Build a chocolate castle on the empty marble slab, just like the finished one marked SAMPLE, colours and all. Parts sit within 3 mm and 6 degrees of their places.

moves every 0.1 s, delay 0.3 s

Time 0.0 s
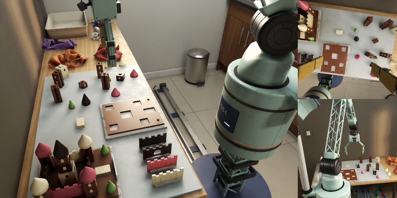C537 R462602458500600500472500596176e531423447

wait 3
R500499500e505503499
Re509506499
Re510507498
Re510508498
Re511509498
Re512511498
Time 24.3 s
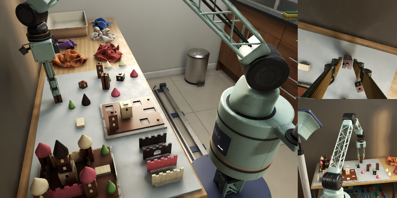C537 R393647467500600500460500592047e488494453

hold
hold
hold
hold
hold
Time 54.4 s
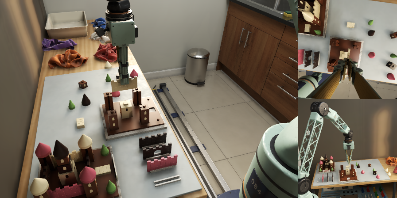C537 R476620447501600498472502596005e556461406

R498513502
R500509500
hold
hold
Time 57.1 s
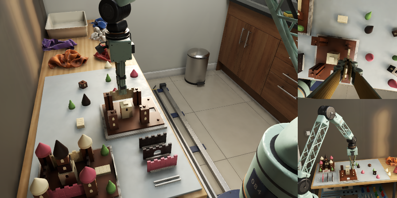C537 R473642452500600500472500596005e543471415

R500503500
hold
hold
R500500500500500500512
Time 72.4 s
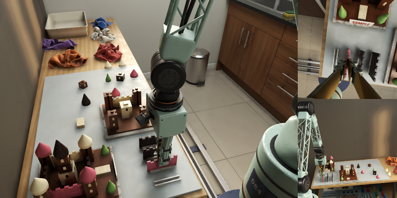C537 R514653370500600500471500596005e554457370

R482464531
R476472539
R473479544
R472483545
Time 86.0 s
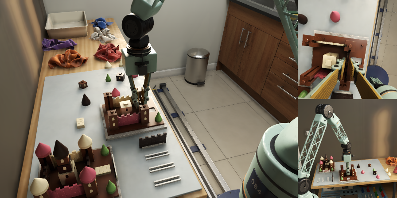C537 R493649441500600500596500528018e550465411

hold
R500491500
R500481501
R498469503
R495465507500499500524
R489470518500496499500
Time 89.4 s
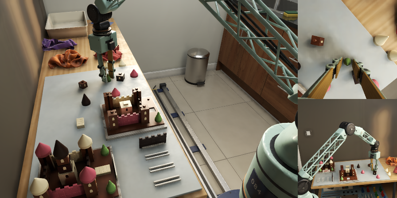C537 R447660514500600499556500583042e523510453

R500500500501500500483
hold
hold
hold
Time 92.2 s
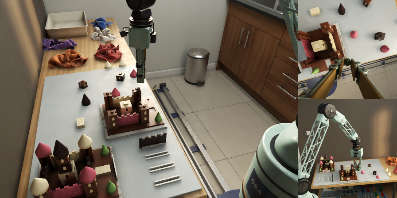C537 R498634467498600502509498600027e562461418

R501528500
R500519500
R500510500
R500506500
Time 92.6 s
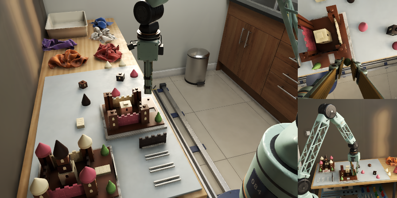C537 R502647463500600500507500600027e556466423

hold
hold
R500500500
hold
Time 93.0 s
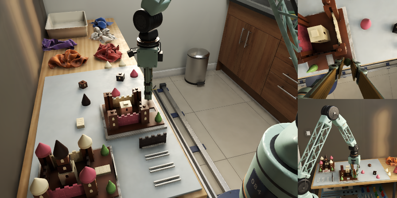C537 R502652463500600500507500600027e554468424

hold
R500502500
R499505500
R499506500
R500505500
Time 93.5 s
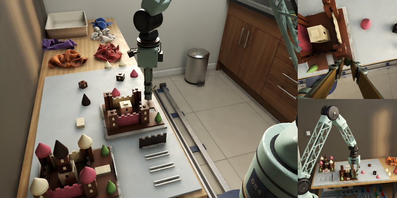C537 R502652463500600500507500600027e553468425

R501505500
R500506500
R500504500
hold
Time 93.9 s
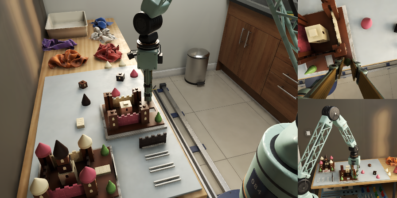C537 R502654463500600500507500600027e552470426

hold
hold
R500500500500500500513
hold
hold
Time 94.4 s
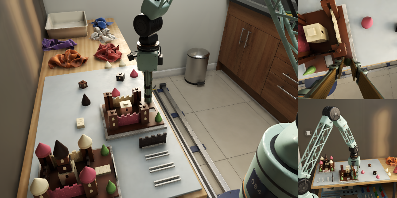C537 R502655463500600500507500600027e551470426

hold
hold
hold
R500491500
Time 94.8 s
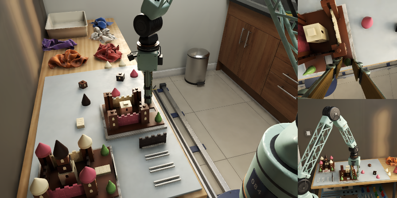C537 R502655463500600500507500600040e551470426

R500480500
R500465500
R498458503
R497460512
R493471524499500500518
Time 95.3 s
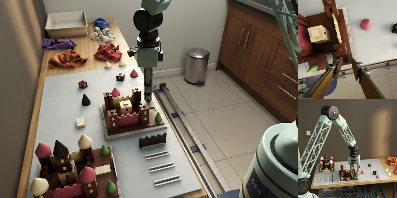C537 R502647463500600500507500600040e556466422

R488485539
R484496551
R482506558500500499500
R483509559
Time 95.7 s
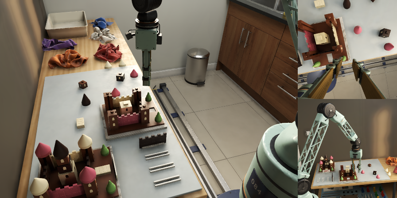C537 R499633473499600500507500600052e562463422

R483511559
R483511559
R482512558
R483513557
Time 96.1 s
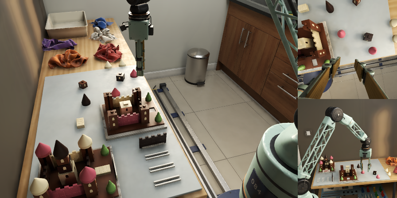C537 R491636498501600498507502600058e555474438

R486518548
R489522537
R493521522
R497516509
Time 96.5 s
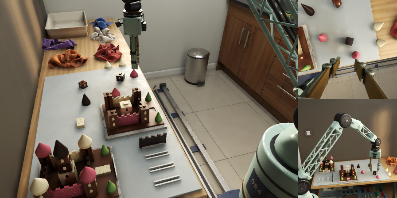C537 R483641522501600497507503600058e548488454

R500509502
hold
hold
hold
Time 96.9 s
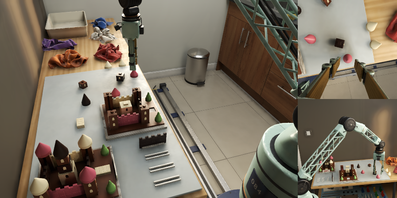C537 R481648528501600499507501600058e545494458

R499508500
R499516500
R500524500
R500525500
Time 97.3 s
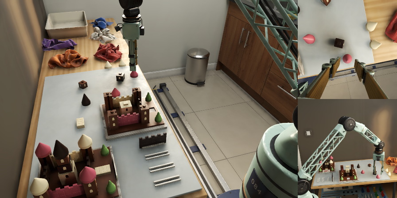C537 R481649527500600500507500600058e545494458

R500520500
R500512500
R500504500
hold
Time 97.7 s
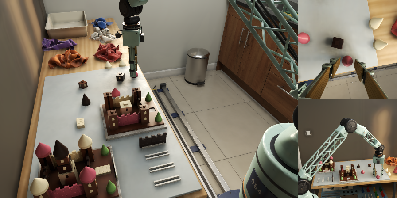C537 R481659528501600499507501600058e542499461

hold
R500499500500500500482
hold
R500500500
hold
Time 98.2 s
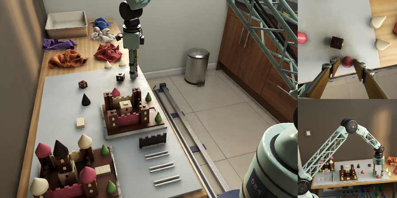C537 R481660528500600500507500600058e542499462

hold
hold
hold
hold
hold
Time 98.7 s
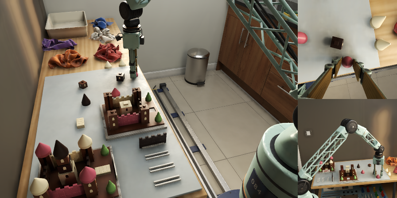C537 R481660528500600500507500600044e542499462

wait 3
R500491500
R500481499
R501468493
R502463484
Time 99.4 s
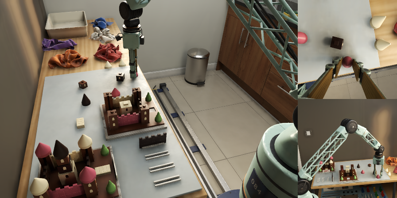C537 R481659528500600500507500600043e543499461

R505464468500500500500
R507471454
R508480445
R509486441
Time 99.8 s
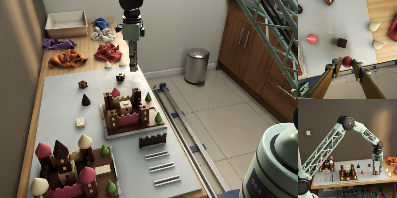C537 R482644520499600500507500600043e548487452

R509489440
R509489439
R509489440
R509490440
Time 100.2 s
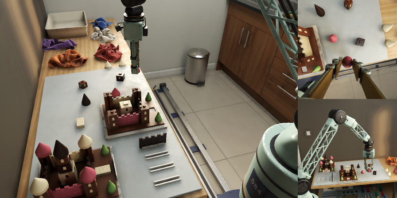C537 R487637495499600502507498600043e553473435

R509490440
R509490440
R509489440
R509490440
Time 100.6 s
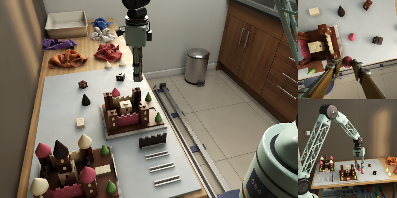C537 R491632468499600502507498600043e559463419

R509490441
R508491444
R507496453
R505502463
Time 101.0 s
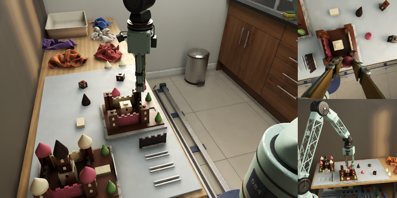C537 R495628442499600503507498600043e566455403

R503509478
R501513491
R500513498
R500508500
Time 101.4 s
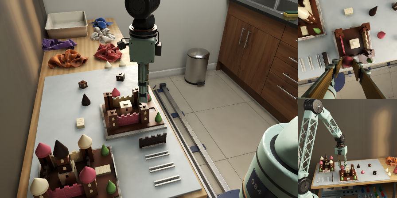C537 R498628426500600502507498600043e568453395

R500504500
hold
R500500500
hold
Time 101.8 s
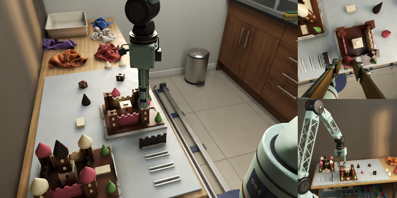C537 R498632426500600500507500600043e565454396

hold
R500502500
R500504500
R500506500
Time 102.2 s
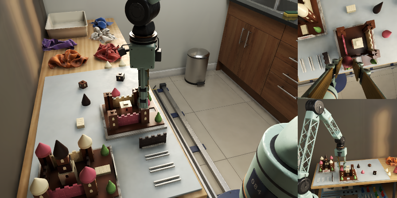C537 R498632426500600500507500600043e565454397

R500505500
R500505500
R500505500
hold
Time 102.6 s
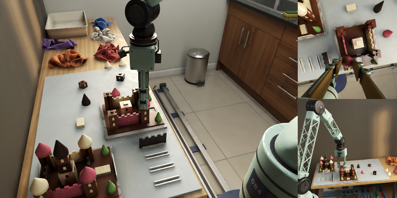C537 R498634426500600500507500600043e563455397

hold
R500500500
hold
R500500500500500500513
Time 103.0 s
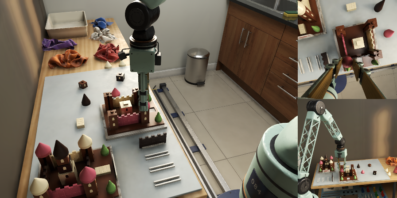C537 R498636426500600500507500600043e562456398

hold
hold
hold
hold
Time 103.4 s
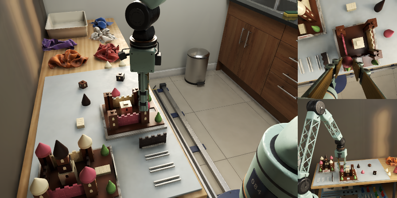C537 R498636426500600500507500600045e562456398

hold
R500492500
R500482499
R501472495500499500500
R503470490500497500464
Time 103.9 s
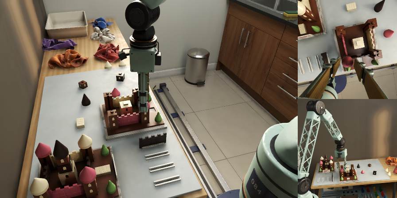C537 R498635426500600500507500600056e563455397

R507479479500493500500
R509492468500490499500
R510505461500486499500
R512514459499483499500
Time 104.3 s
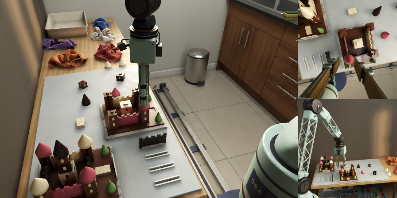C537 R499624422499600500503500600051e573450391

R512525461499484499500
R510533465498488500500
R507538476498493500500
R504538488498497500500
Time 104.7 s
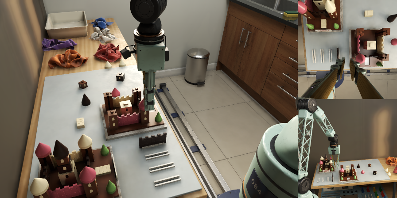C537 R504627406500600502481498598020e572450384

R501530496
R501518499
R501507500
hold
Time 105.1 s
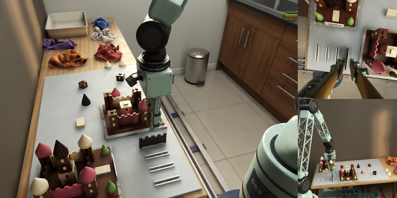C537 R506643397500600501472499596020e560455384

hold
hold
R500505500
R500510500
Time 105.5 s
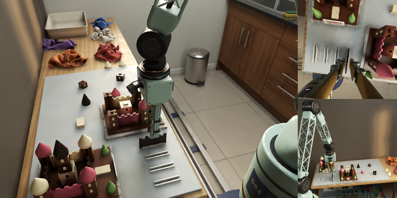C537 R507646397500600500472500596020e558456385

R499515500
R500516500
R500513500
R500507500
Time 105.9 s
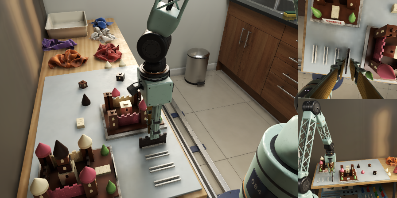C537 R507649397500600500472500596020e554458386

R500502500
hold
hold
R500500500500499500487
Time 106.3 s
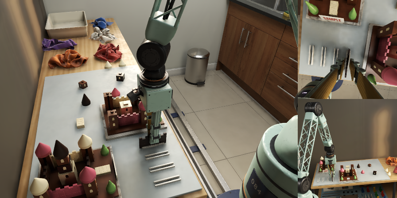C537 R507654397500600500472500596020e550460387

hold
hold
hold
hold
hold
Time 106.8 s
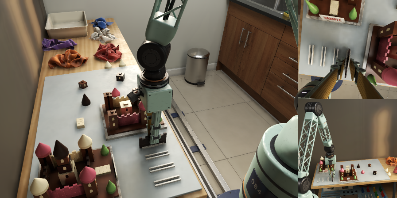C537 R507654397500600500471500596013e550460387

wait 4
R500492500
R499482500
R499468500500501500500
R497460502500503500500
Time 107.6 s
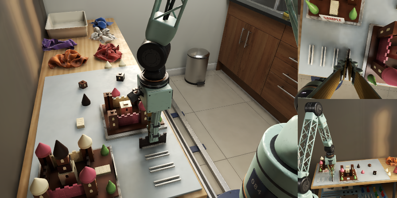C537 R507654397500600500471500596005e551459386

R490459509500508500500
R480466517500514499500
R474476521500521499500
R472483523500527499500
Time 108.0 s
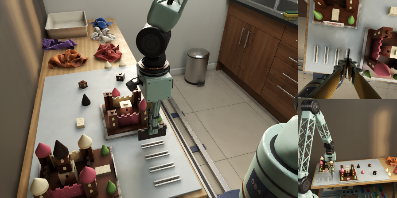C537 R505639398499600500475499597005e566452384

R473490522500529500500
R474493522500529500500
R476494520501529501500
R477495519501529501500
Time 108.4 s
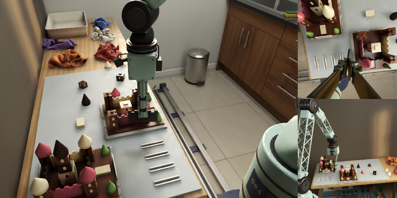C537 R494628406500600500509500600005e565453387

R478495519501529501500
R477495520501529500500
R476495519501529500500
R475495520501528501500
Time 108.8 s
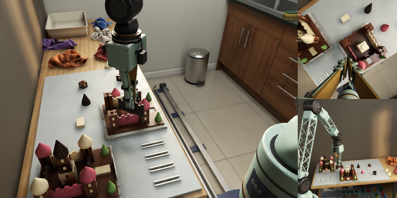C537 R484626415500600499551500586005e560456391

R474494522501528501500
R474494522501526501500
R476499519501520501500
R481504516501514501500
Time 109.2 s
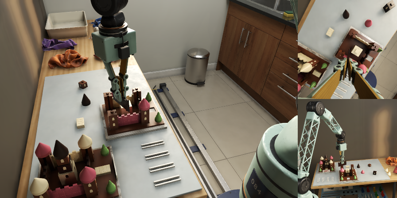C537 R473623424501600499583500555005e553460396

R487511510501508501500
R495513504
R499510501
R500506500501500502500
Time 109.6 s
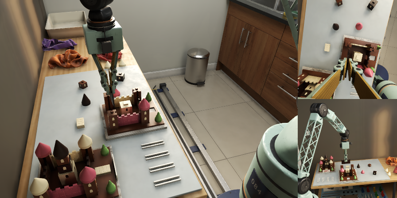C537 R463623431501600499596499529005e547464400

R500503500
hold
hold
hold
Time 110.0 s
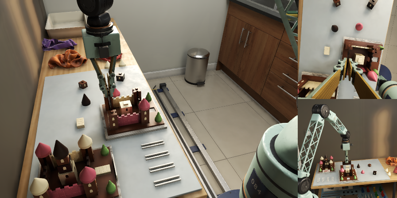C537 R463628432500600500596500528005e545465400

hold
R501502500
R501504500
R500506500
R500506500
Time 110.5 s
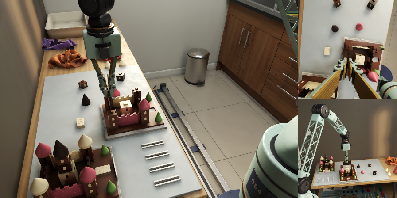C537 R463628432500600500596500528005e545465400

R500505500
R500505500
hold
hold
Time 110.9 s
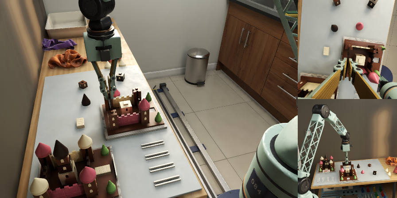C537 R463630432500600500596500528005e544466401

hold
R500500500
R500501500
R500507500
R500515500
R500523500
